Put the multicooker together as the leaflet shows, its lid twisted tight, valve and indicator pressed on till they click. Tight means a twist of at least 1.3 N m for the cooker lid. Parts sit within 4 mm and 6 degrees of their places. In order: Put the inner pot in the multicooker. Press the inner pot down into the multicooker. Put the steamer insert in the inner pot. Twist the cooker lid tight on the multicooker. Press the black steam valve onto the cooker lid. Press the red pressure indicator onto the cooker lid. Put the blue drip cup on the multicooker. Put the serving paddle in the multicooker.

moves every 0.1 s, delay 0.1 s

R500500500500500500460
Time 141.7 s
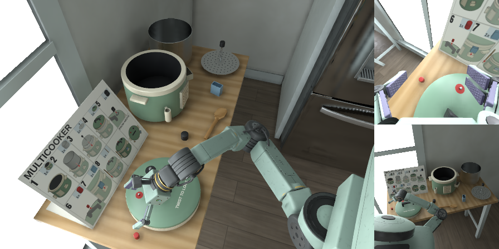C552 R457699325434572479474504597120e559696390

R506498499500502499460
R515495496501505497460
R524491494502508494460
R530490494503511491460
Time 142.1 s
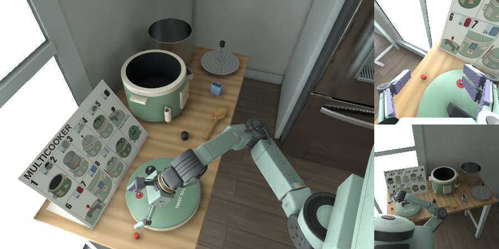C552 R461698324435574483479504598105e559694391

R534491494503514489460
R535492495503515488460
R535493496502514487463
R533494496501514487500
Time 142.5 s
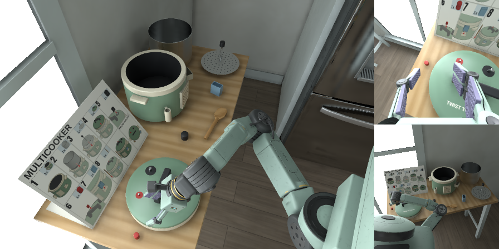C552 R475694322445583498499502600069e559681390

R529495497501512489500e500470495
R524496498501509491500e508469497
R517498499500506494500e510476498
Re506488499
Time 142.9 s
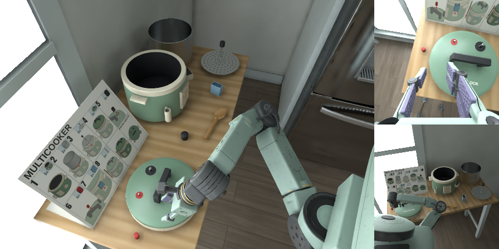C552 R486692321457590507515500599046e559668389

R501500500
hold
hold
B501499500
B503495499
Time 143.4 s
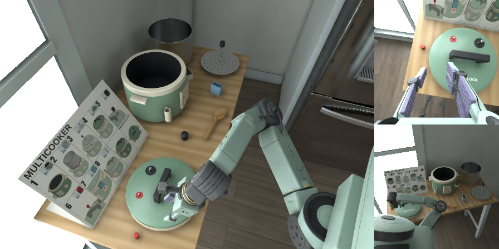C552 R487692321458591507516500599046e561664388

B505491497
B508486495
B511481494
B513476493
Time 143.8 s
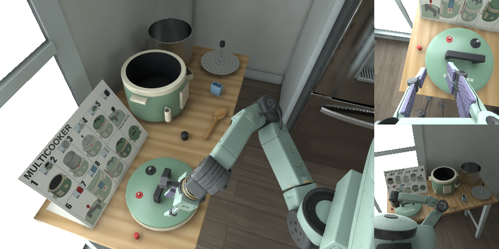C552 R487692326459591507517500599046e562664393

B516472491
B518469490
B520466489
B521463489
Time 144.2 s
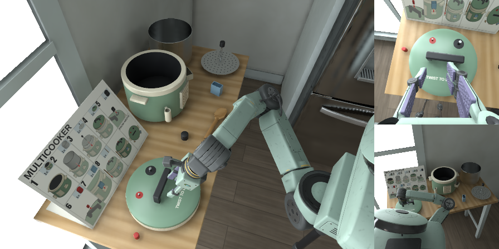C552 R489692343459591508519500598046e565664407

B523459488
B524457487
B524456486
B525455486
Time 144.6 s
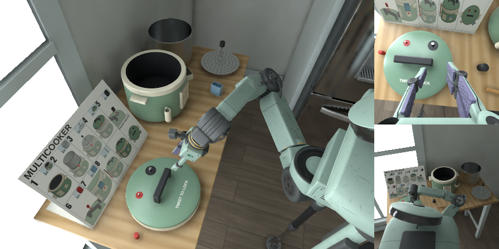C552 R492692367459591509522500597046e570664429

B525455486
B526454486
B526454486
B525456486
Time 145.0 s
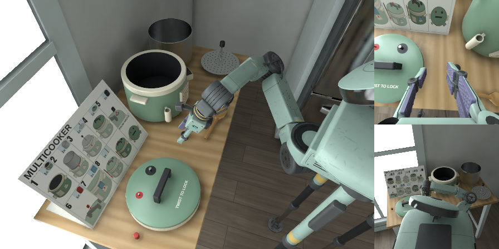C552 R496692394459591511526500596046e577664453

B524458487
R500500499 B523460487
B522461488
B520465489
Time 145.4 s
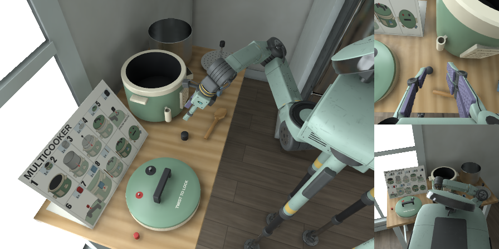C552 R502692420460591513530500595046e585664476

B518468490
B516472491
B514476492
B512480494
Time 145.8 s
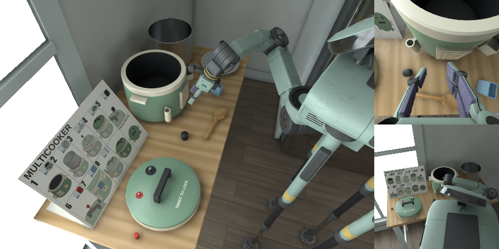C552 R506692440460591514533500594046e591665493

B509484495
B506489497
B503494498
hold
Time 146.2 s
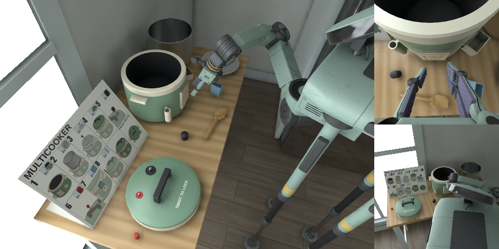C552 R509692451460591514534500594046e594665502

hold
hold
hold
hold
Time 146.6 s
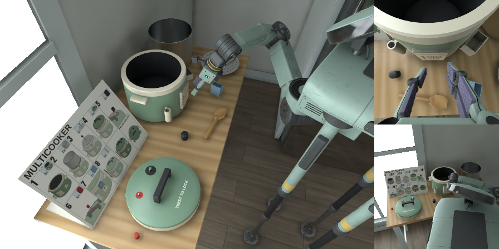C552 R509692451461591515534500594046e595664502

R502495508
R505489518
R507481529
R507476536500501501500e527493499
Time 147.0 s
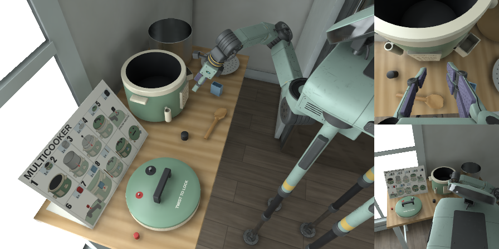C552 R511689456460591514534500594046e597665503

R504471541501502501500e530484496
R500470542501503501500e521486496
R493471543501503502500
R486474543501504502500
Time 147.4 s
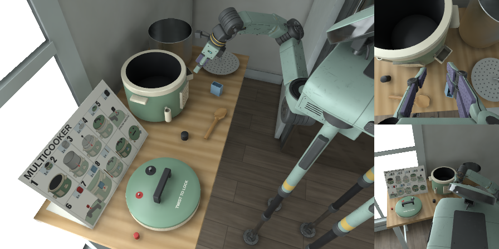C552 R512677473460590516537500593046e608661502

R480477543501504502500
R475481542501504501500
R470486540501504501500
R466491538501505502500
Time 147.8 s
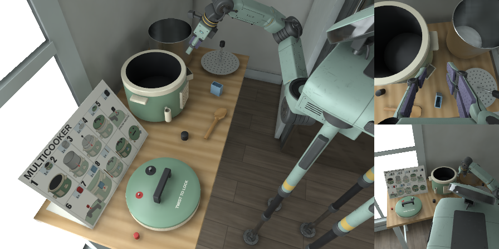C552 R503668491459589518542500591046e605658501

R463495538502505502500
R461498537502504502500e468501497
R461503535501503502500e464509498
R460508533501503501500
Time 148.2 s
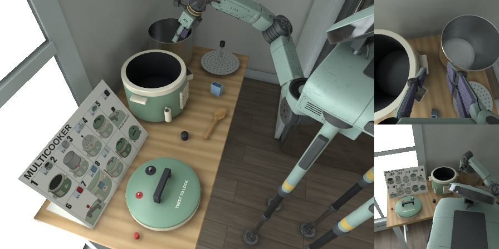C552 R488666506459588522547501588046e593656499

R462512531502503501500
R465513526502503502500
R474514518
R482513512501501501500
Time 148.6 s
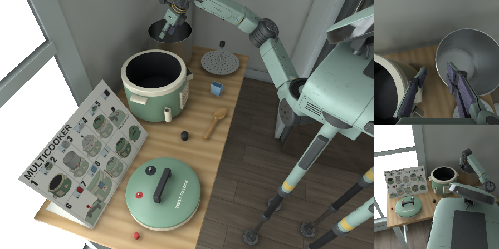C552 R473670519459588524550500586046e579658497

R491508505
hold
hold
hold
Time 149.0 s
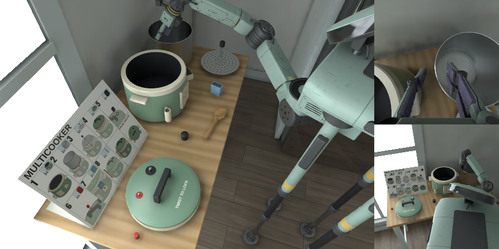C552 R470673521458588525551500586046e576660496

R494510501
R489519503
R486526506
R487526507
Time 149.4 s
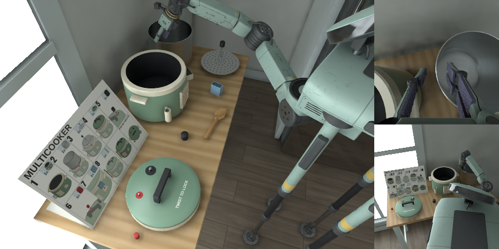C552 R467678522458588525551500586046e574661497

R489523506
R491518505
R495510503
hold
